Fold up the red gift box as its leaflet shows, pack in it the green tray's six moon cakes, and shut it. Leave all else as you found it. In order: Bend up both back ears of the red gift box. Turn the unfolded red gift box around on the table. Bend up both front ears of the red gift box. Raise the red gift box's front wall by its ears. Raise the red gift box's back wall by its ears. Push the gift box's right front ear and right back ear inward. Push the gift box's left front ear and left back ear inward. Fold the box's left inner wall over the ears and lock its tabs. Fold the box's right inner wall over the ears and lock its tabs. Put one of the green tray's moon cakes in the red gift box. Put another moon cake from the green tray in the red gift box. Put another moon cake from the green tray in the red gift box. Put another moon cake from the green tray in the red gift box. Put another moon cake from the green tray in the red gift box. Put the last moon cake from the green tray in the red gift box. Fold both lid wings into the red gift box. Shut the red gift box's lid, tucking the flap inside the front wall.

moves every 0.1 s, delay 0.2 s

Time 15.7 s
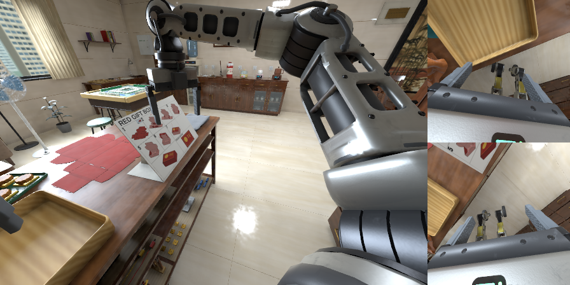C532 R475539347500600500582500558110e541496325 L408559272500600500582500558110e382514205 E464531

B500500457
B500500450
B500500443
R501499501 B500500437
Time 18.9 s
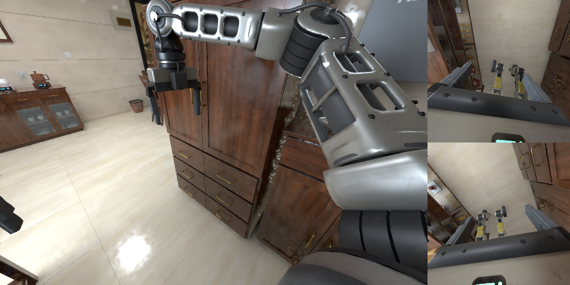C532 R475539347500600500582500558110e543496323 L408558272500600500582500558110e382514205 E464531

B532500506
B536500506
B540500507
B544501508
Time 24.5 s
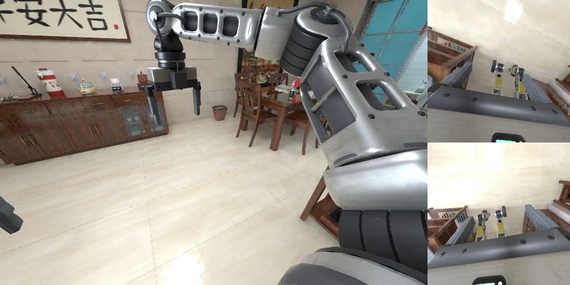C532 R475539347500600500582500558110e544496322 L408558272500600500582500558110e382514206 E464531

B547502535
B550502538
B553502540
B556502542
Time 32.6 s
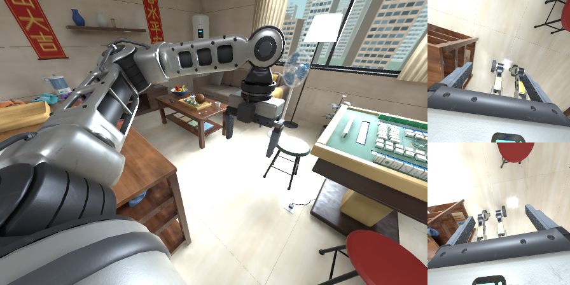C536 R611537279500600500575500434110e604494208 L523557326500600500575500434110e452513337 E541535

B565500500
B561500501
B556500501
B549500500
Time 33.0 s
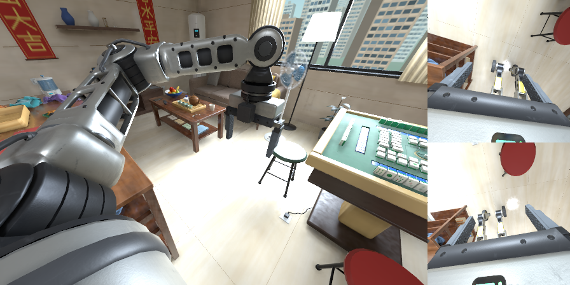C536 R611537279500600500575500434110e604494208 L523557326500600500575500434110e452513337 E541535

B541500500
B531500500
B521500500
B511500500
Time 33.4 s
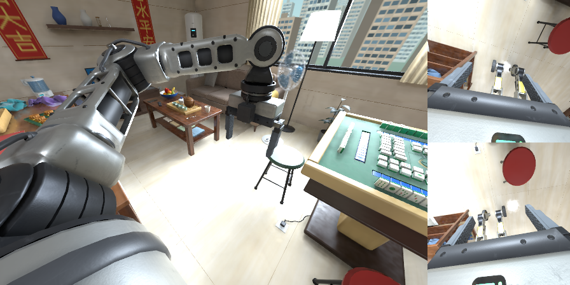C536 R611537279500600500575500434110e604494208 L522557326500600500575500434110e452513337 E541535

B505500502
B505500507
B511500513
B518500520
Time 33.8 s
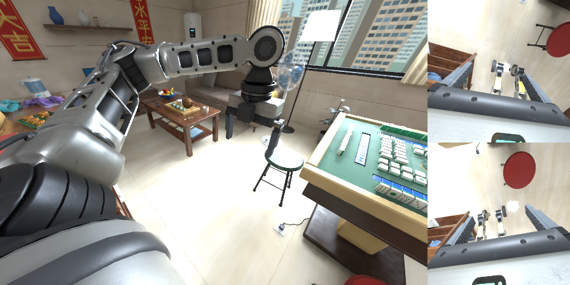C536 R611537279500600500575500434110e604494208 L523557326500600500575500434110e452513337 E541535

R501501502 B525501527
B531501534
L499500501 B536501539
B541502545
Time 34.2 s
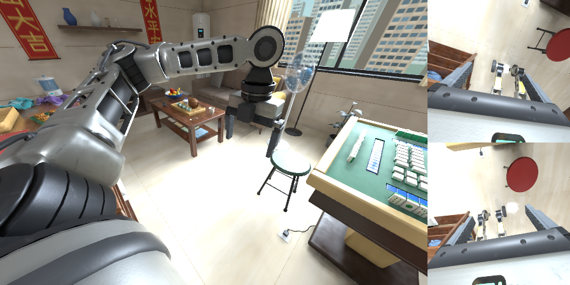C536 R611537279500600500575500434110e604494208 L523557326500600500575500434110e452513338 E541535

B545502550
R499500502 B549502556
B554503561
B558504565
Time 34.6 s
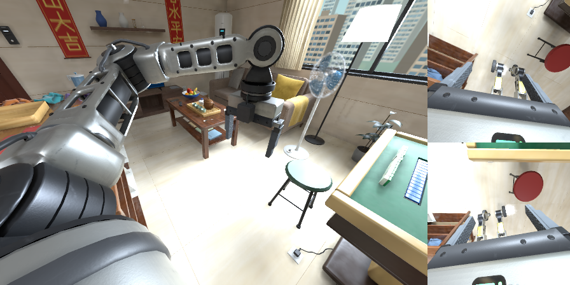C536 R611537279500600500575500434110e604494208 L522557326500600500575500434110e452513337 E541535

B561504568
L499501501 B564504572
B567505575
B569505578
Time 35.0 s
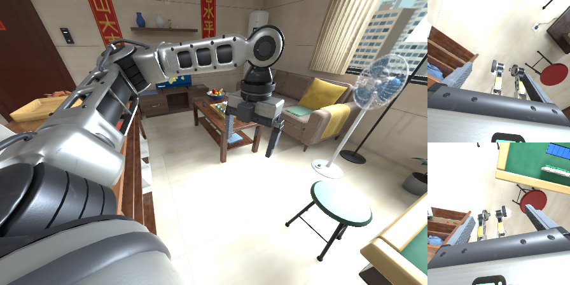C536 R611537279500600500575500434110e604494209 L522557326500600500575500434110e452513337 E541535

B570505579
B571505581
B572506581
B573506582
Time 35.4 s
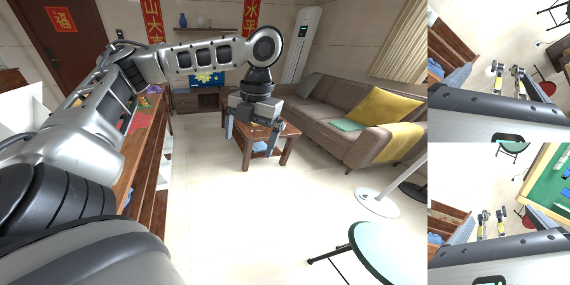C536 R611537279500600500575500434110e604494209 L522557326500600500575500434110e451513337 E541535

B573505581
B571505580
B570505579
B568505577
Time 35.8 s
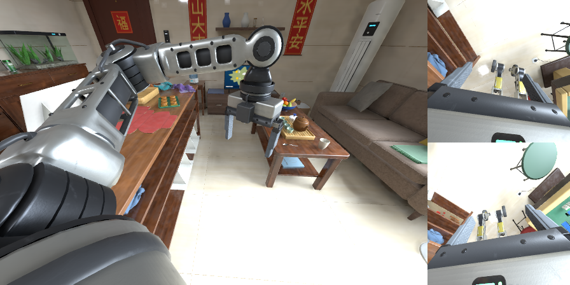C536 R611537279500600500575500434110e604494208 L522557326500600500575500434110e451513337 E541535

B566505574
B563504571
B560504568
B556503564
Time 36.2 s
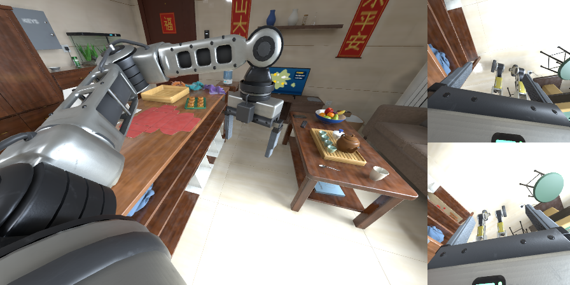C536 R611537279500600500575500434110e604494209 L522557326500600500575500434110e451513337 E541535

B552503559
B548502554
B543502548
R500500499 B538501543
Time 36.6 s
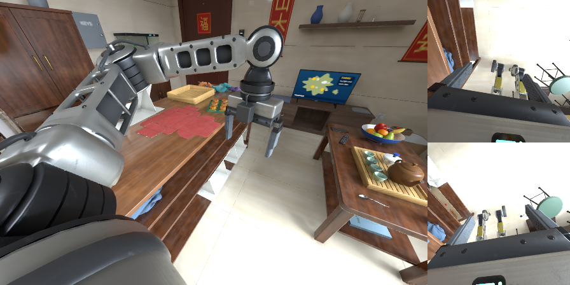C536 R611537279500600500575500434110e604494208 L522557326500600500575500434110e451513337 E541535

L500500499 B533501537
B528501531
B522501525
B516500518
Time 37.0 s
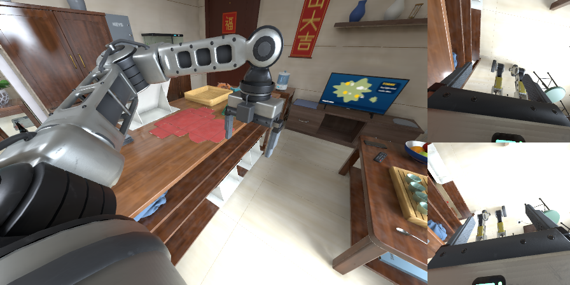C536 R611537279500600500575500434110e604494208 L522557326500600500575500434110e451513337 E541535

L500499499 B510500511
R500500498 L501499499 B505500505
B505500501
B510500500
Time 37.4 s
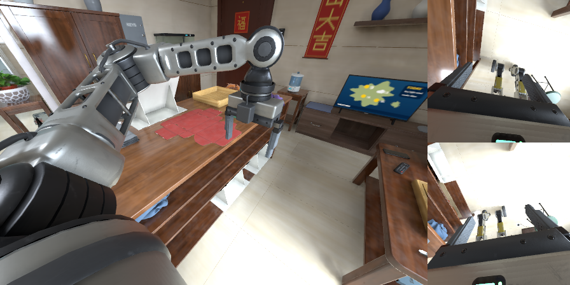C536 R611537279500600500575500434110e604494208 L522557326500600500575500434110e452513337 E541535

B519500500
B529500500
B537500500
B543500500
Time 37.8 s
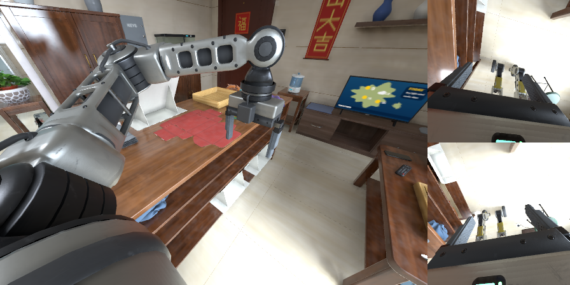C536 R611537279500600500575500434110e604494208 L523557326500600500575500434110e452513338 E541535

B549500501
B555500501
R501500501 B560500500
B564500500
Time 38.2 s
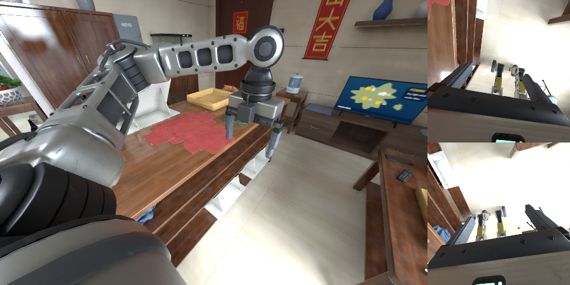C536 R611537279500600500575500434110e604494208 L523557326500600500575500434110e452513338 E541535

B567500500
B569500500
B569500500
B569500500
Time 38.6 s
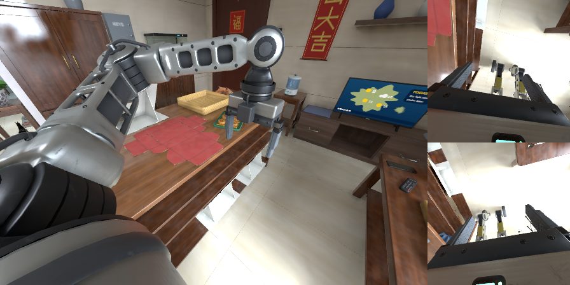C536 R611537279500600500575500434110e604494208 L523557326500600500575500434110e452513337 E541535

B568500500
B566500501
B562500501
B558500500
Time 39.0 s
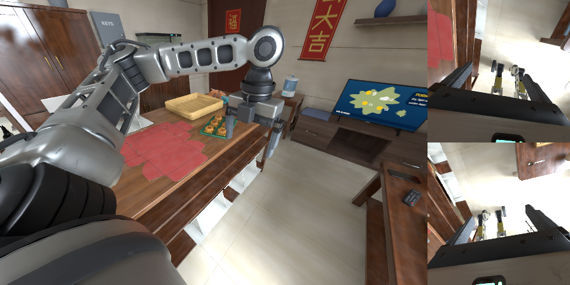C536 R611537279500600500575500434110e604494208 L523557326500600500575500434110e452513337 E541535

B553500500
B547500500
B540500500
B532500500
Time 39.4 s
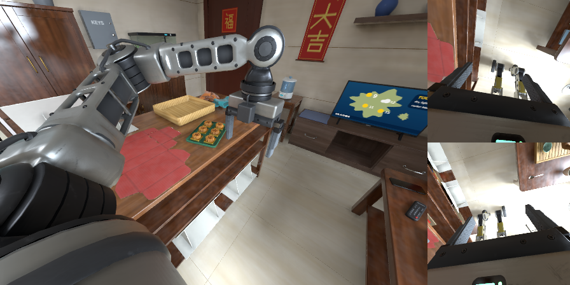C536 R611537279500600500575500434110e604494208 L522557326500600500575500434110e452513337 E541535

B525500500
B517500500
B509500500
B502500502
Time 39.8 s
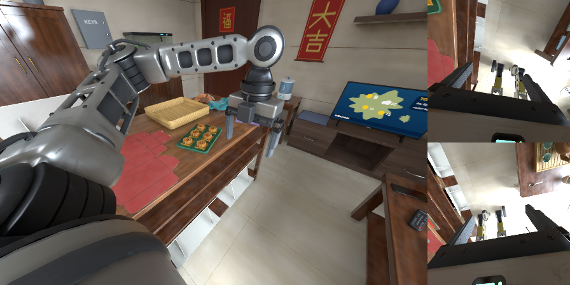C536 R611537279500600500575500434110e604494208 L522557326500600500575500434110e452513337 E541535

B500500507
B502500513
B504500520
B505500527
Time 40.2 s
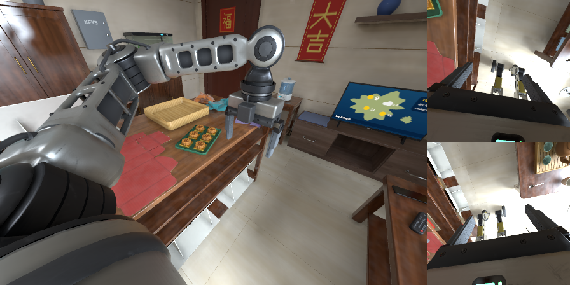C536 R611537279500600500575500434110e604494208 L523557326500600500575500434110e452513337 E541535

L499500500 B506500534
R499500501 B507500540
B507500545
B508500550
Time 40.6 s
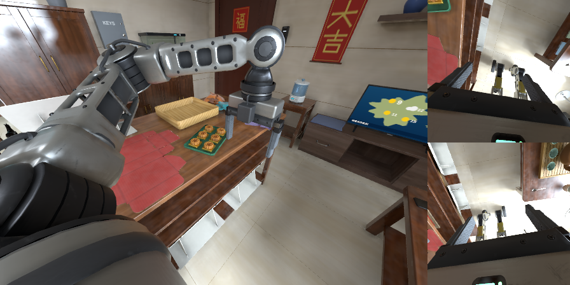C536 R611537279500600500575500434110e604494208 L522557326500600500575500434110e452513337 E541535

B509501556
B510501561
L499500501 B510501566
B511500570
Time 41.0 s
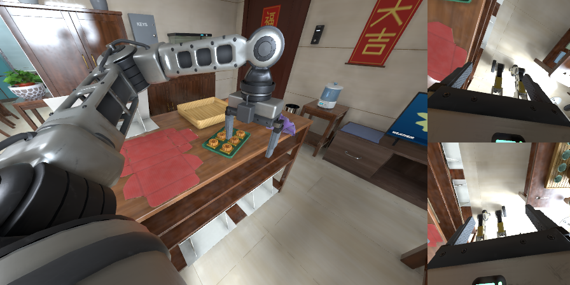C536 R611537279500600500575500434110e604494209 L522557326500600500575500434110e452513337 E541535

B512500573
R500500501 B512501576
B512501578
B513501580
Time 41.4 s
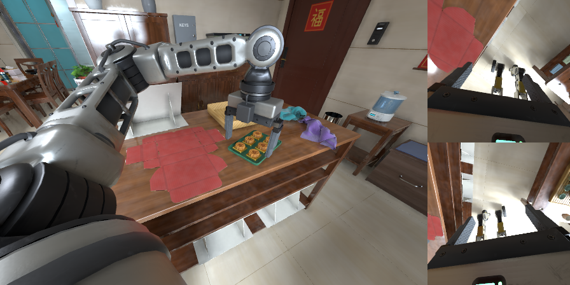C536 R611537279500600500575500434110e604494208 L522557326500600500575500434110e452513337 E541535

B513501582
B513501584
R499500500 B514501584
B514501583
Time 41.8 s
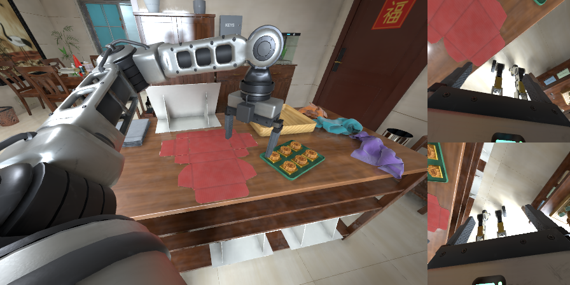C536 R611537279500600500575500434110e604494209 L522557326500600500575500434110e451513337 E541535

B513501582
B513501582
B513501580
B512501577
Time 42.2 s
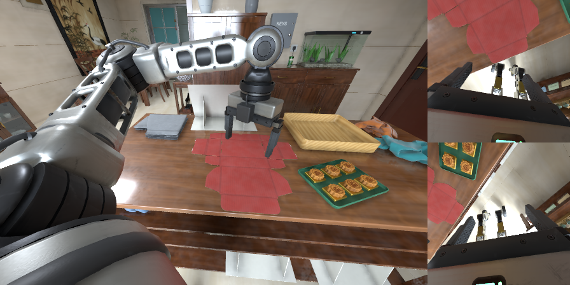C536 R610537279500600500575500434110e604494209 L522557326500600500575500434110e451513337 E541535

B512501574
B511501571
B511501568
B510501564
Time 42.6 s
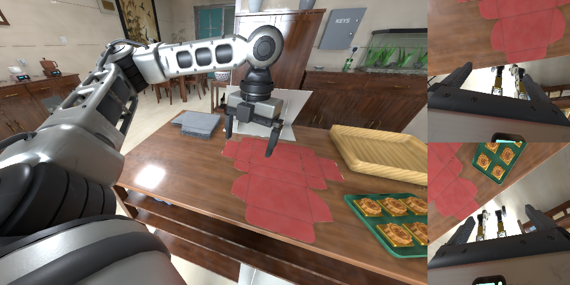C536 R610537279500600500575500434110e604494209 L522557326500600500575500434110e452513337 E541535

B509500559
R500500499 B508500553
B508500547
B507500542
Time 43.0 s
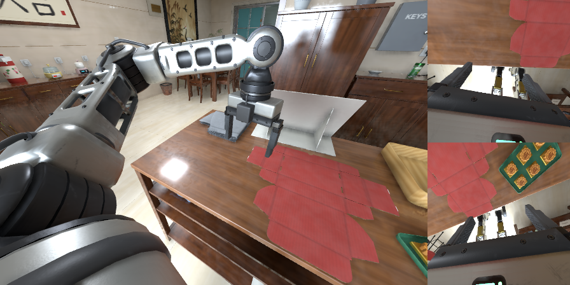C536 R610537279500600500575500434110e604494208 L522557326500600500575500434110e452513337 E541535

R501500500 L501500500 B506500537
B505500530
B504500523
B502500517
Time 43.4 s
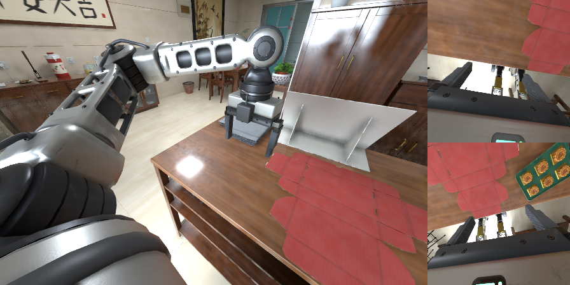C536 R611537279500600500575500434110e604494208 L522557326500600500575500434110e452513337 E541535

R500500499 L501500499 B501500510
hold
hold
hold
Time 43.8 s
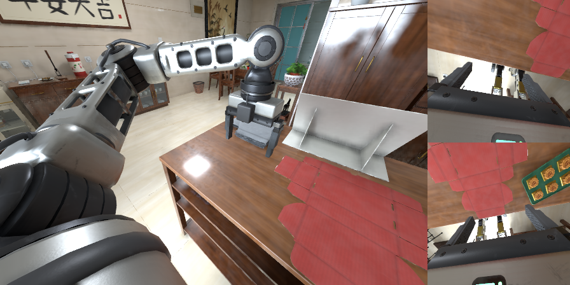C536 R611537279500600500575500434110e604494208 L523557326500600500575500434110e452513337 E541535

hold
hold
E491503
E467510
E434519
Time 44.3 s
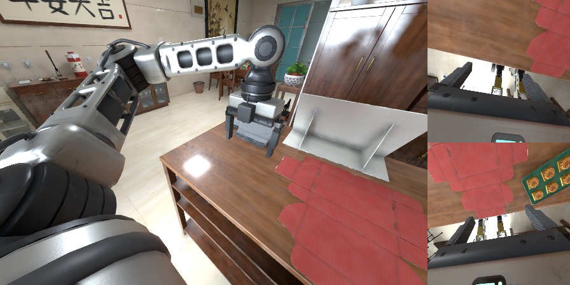C536 R611537279500600500575500434110e604494208 L523557326500600500575500434110e452513337 E541535

E401528
E377535
E367538
E373536
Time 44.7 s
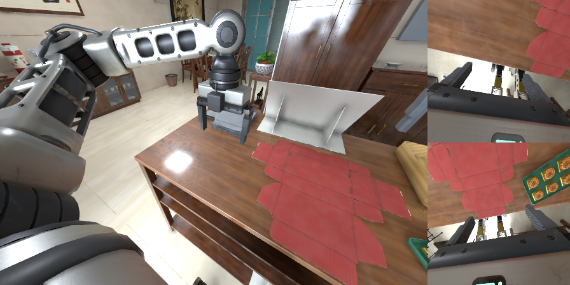C540 R596536304500600500588500453110e606493233 L500555329500600500588500453110e428511324 E528539

E393530
E426520
hold
hold
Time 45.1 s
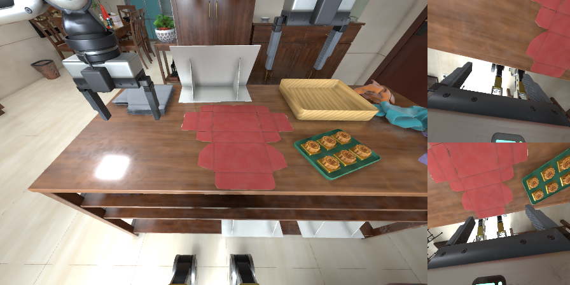C549 R542533345500600500600500506110e587489290 L446552316500600500600500506110e388508275 E496548

hold
hold
hold
hold
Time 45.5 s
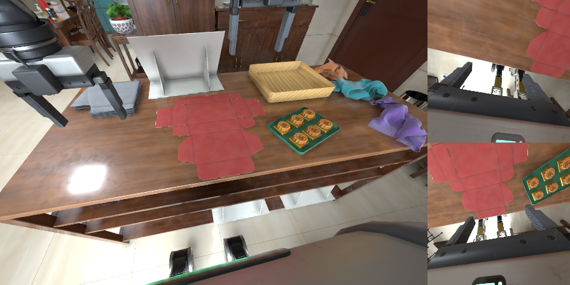C551 R526532350500600500598500520110e578489302 L435551309500600500598500519110e383507259 E488550

hold
R507521509500500501485 L500500500500500500460
R514543518500501502470 L500500500500500500460
R518552522499501503500 L501500501500500500460
R518551521499501503484 L500500500500500500470
R517550520500501502500e507522507
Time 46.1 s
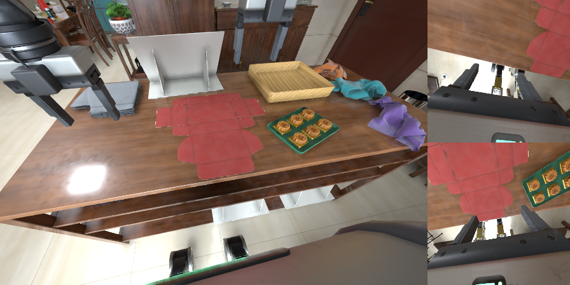C551 R529541354499600500598501519080e581493304 L435551309500600500598500519070e383507259 E488550

R517550521500501502485e504521507 L500500500
R516550521500500502500
R516550520500500502491
R514551517500501502500
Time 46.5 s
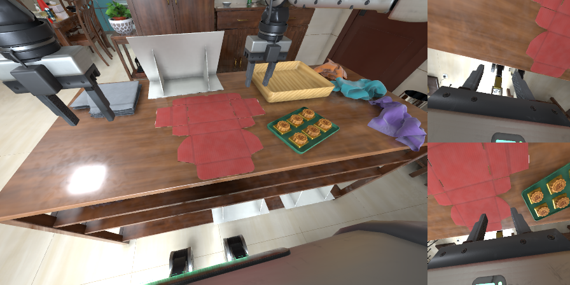C551 R536563363495600499598505518049e584504307 L435551309500600500598500519047e383507259 E488550

R511553513500501502500
R506553508
R502549503
R500532501e495513503
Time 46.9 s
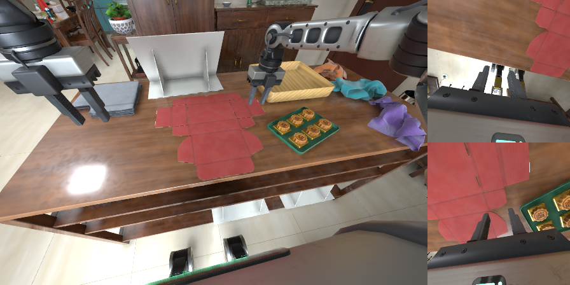C551 R542586371492600498598509517040e583517311 L435552309500600500598500519040e383507259 E488550

R500513500e498504501
R500501500e499499501
hold
hold
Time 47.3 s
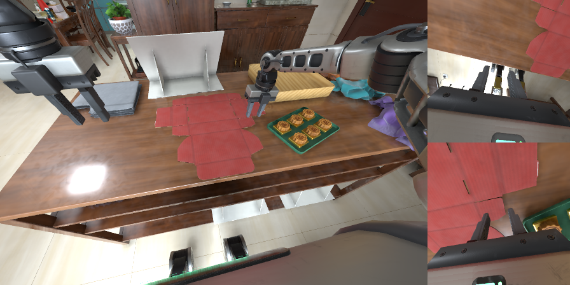C551 R543601371492600498598509517040e581523313 L435552309500600500598500519040e383507259 E488550

R500500500
hold
L500501501
L501502504502502500500
L502503509503504499500
L503503513505505499500
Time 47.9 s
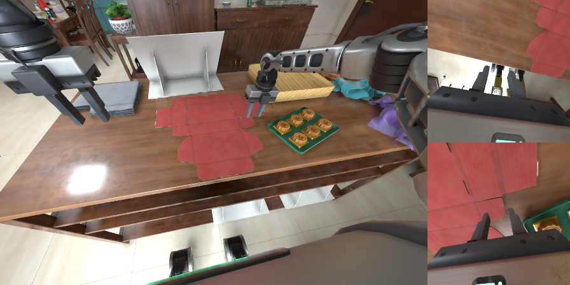C551 R543601371492600498598509517040e581523313 L435552309500600500598500519040e383507259 E488550

L503505518507507499500e501500502
L504506522509509499500e502499502
L504506526511511499500e502501503
L504506530512513499500e502502504
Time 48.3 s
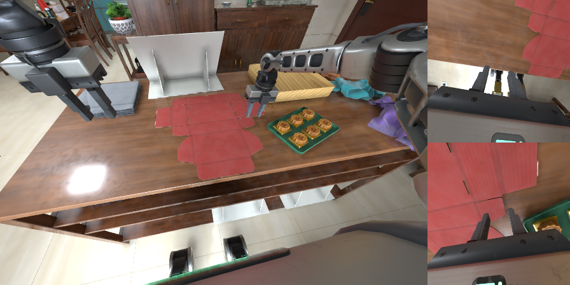C551 R543601371492600498598509517040e581523313 L436553314502600507599497511040e384508260 E488550

L505506534514515500500e503503506
L506506537516517502500e503503506
L506505540518520504500e503501505
L506503542520523506500e503503506
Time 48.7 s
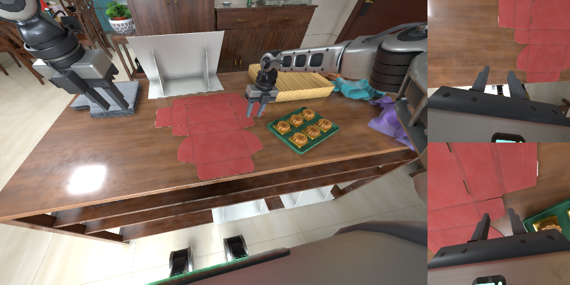C551 R543601371492600498598509517040e581523313 L438556327506597524600496491040e385509262 E488550

L508502543522525508500e503504506
L510500544524527510500e504504507
L511498543525529513500e504505507
L513496540526531516500e505505508
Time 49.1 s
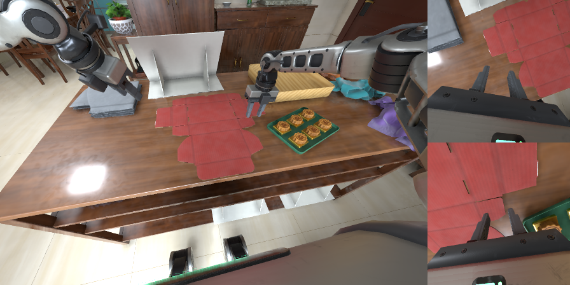C551 R543601371492600498598509517040e581523313 L441558345511587549591512460040e387510266 E488550

L517494537528533519500e505505508
L520492533530534523500e506505509
L524489530533536527500e507506510
L527484526536538532500e508504510
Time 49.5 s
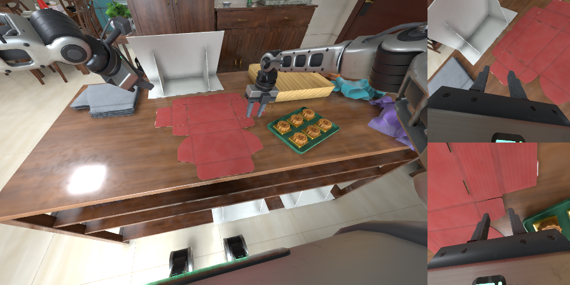C551 R543601371492600498598509517040e581523313 L447556363521566572558551436040e389512269 E488550

L528479521537536535500e510499510
L529476515537533537500
L530477509536531537500
L532482504534530537500
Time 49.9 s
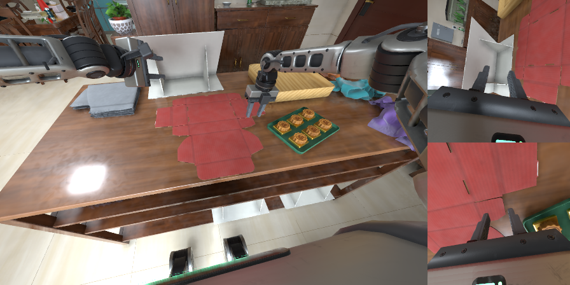C551 R543601371492600498598509517040e581523313 L459549375540539583491592461041e393512274 E488550

L534488498534531536500
L536494492534533536500
L536503487533533536500
L533510484533533535500e511510511
